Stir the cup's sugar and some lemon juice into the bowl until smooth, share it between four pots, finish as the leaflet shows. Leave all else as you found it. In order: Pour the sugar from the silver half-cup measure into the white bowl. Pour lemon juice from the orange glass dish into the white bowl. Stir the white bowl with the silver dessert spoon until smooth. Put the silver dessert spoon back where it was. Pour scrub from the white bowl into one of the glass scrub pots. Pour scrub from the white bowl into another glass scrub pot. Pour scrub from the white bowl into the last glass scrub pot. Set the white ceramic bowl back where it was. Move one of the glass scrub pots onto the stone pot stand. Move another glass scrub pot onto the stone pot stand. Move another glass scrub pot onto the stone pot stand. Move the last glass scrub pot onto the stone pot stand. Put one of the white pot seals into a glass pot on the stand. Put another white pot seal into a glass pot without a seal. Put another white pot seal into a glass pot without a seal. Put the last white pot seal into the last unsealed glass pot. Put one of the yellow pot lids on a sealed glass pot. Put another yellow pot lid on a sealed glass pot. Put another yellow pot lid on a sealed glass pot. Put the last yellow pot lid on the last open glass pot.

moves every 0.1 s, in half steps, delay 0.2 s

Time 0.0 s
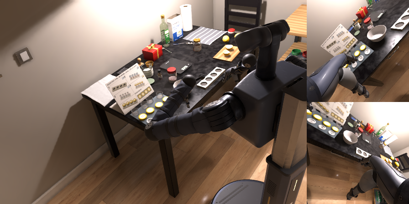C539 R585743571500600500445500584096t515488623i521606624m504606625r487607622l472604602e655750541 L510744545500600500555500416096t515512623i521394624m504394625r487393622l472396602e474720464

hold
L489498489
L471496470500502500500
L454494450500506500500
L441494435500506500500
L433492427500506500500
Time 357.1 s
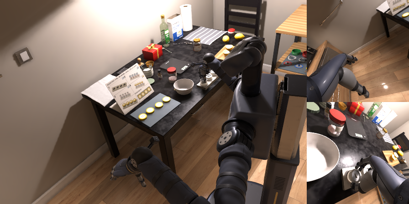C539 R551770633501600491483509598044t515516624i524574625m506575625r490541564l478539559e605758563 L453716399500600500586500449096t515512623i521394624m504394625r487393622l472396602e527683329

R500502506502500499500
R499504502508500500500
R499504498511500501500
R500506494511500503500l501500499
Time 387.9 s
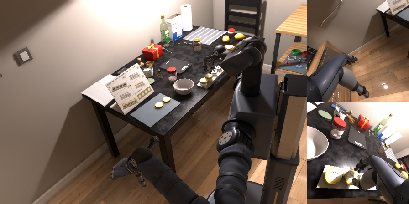C539 R562763645500600500450500587022t515528624i524565625m506566625r490540566l479539560e624744569 L453716399500600500586500449096t515512623i521394624m504394625r487393622l472396602e527683329

hold
hold
hold
R480498487t500491500i500508500m500508500e501496502
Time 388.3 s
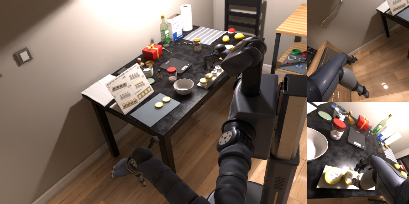C539 R562762645500600500450500587022t515528624i524565625m506566625r490540566l479539560e624744570 L453716399500600500586500449096t515512623i521394624m504394625r487393622l472396602e527683329

R455496471500498500500t500483500i500517500m500517500
R433494458500496500500t500479500i500521500m500520500
R420494449500494500500
R413492444500494500500i500507500
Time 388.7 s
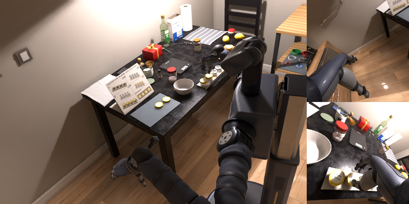C539 R558761643500600500450500587037t515521624i524573625m506573625r490540566l479539560e623743570 L453716399500600500586500449096t515512623i521394624m504394625r487393622l472396602e527683329

R413492444500496500500
R413492446500496500500
R415494446501494502500
R415496446501494502500
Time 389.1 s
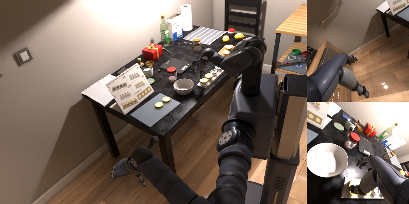C539 R539760631501600500447500585066t515506624i524587625m506587625r490540566l479539560e616743574 L453716399500600500586500449096t515512623i521394624m504394625r487393622l472396602e527683329

R413498444498494501500
R413498444
R413502444500496500500
R415506444501494502500
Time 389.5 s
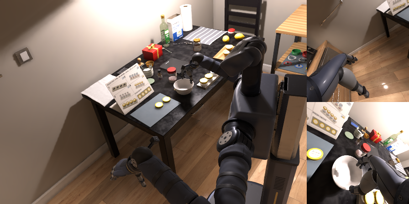C539 R520759619500600500443500582066t515506624i524587625m506587625r490540566l479539560e604743577 L453716399500600500586500449096t515512623i521394624m504394625r487393622l472396602e527683329

R415510446499494502500
R416518448
R416526448500496500500
R417528445500494500500
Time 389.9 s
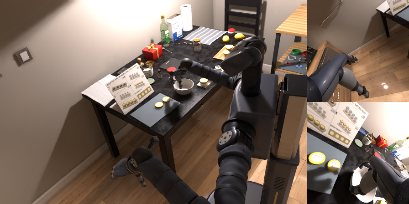C539 R502760607500600500440500580066t515506624i524587625m506587625r490540566l479539560e588746576 L453716399500600500586500449096t515512623i521394624m504394625r487393622l472396602e527683329

R418526447501494502500
R418526447501496502500
R423528450501496502500
R450528468
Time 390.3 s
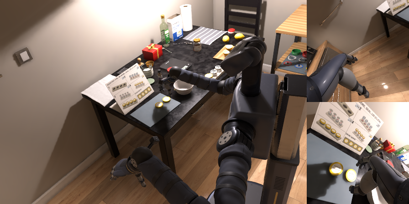C539 R483765596500600500438500578066t515506624i524587625m506587625r490540566l479539560e573749570 L452716399500600500586500449096t515512623i521394624m504394625r487393622l472396602e527683329

R478526487500498500500
R495516497
hold
hold
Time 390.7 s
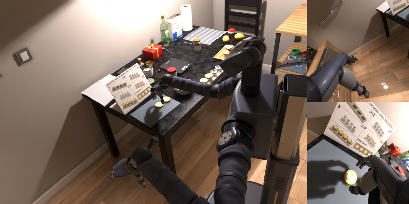C539 R472771589500600500436500577066t515506624i524587625m506587625r490540566l479539560e564750564 L452716399500600500586500449096t515512623i521394624m504394625r487393622l472396602e527683329

hold
R500508500
R500518500502500501500
R502526499
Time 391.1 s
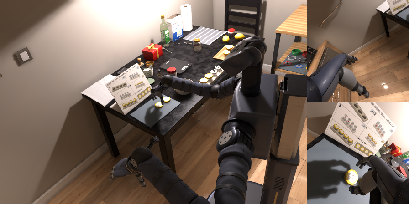C539 R472772589500600500436500577066t515506624i524587625m506587625r490540566l479539560e564750564 L452716399500600500586500449096t515512623i521394624m504394625r487393622l472396602e527683329

R502528499
R500524500
R500518500
R500510500
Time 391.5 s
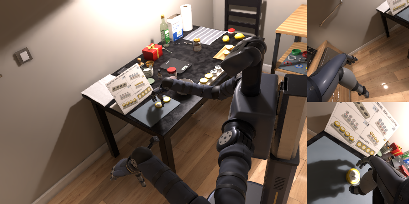C539 R472777589500600501436499577066t515506624i524587625m506587625r490540566l479539560e565752563 L453716399500600500586500449096t515512623i521394624m504394625r487393622l472396602e527683329

hold
hold
Rt500506500i500496500m500496500
Rt500514500i500488500m500488500
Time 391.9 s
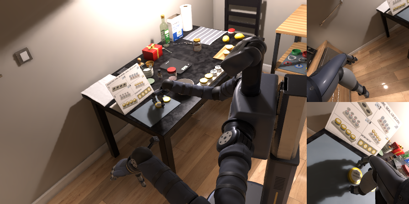C539 R472780589500600501436499577066t515506624i524587625m506587625r490540566l479539560e566753563 L453716399500600500586500449096t515512623i521394624m504394625r487393622l472396602e527683329

Rm500488500
Rt500511500i500489500m500489500
Rt500507499i500499499m500499499r500500499l500500499
Rt501520497i499494499m500494498r500500497l500500497
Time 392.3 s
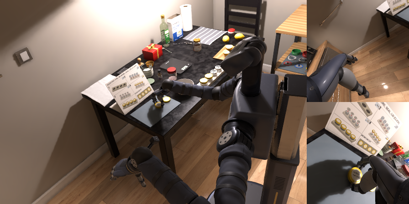C539 R472780589500600501436499577050t515514624i524579626m506578626r490540566l479539560e566753563 L453716399500600500586500449096t515512623i521394624m504394625r487393622l472396602e527683329

Rt502531493i498489498m500489496
Ri498487498m500487496r500500497l501500497
Rt503530492i498483497m500483495r500500497l501501498
Rm500483496l501501498
